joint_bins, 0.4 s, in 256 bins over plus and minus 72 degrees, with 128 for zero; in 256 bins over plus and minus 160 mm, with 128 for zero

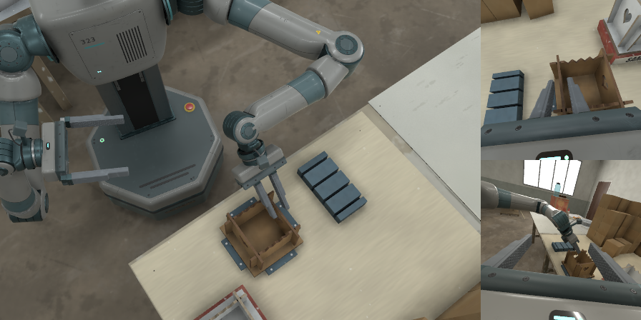R joints 37 20 5 144 -87 86 -1, 430 -73 341, 23 96 -15, 97 -22 8, 128. L joints 80 46 -83 125 -138 93 88, 656 234 123, 65 13 -75, 20 -98 0, 30. Torso joints 598. Base. Camera 952 -2 1298, -36 16 -92, 40 92 0

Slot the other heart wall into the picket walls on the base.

128 128 128 128 128 128 128 255 134 127 134 141 138 141 135 60 128 128 128 128
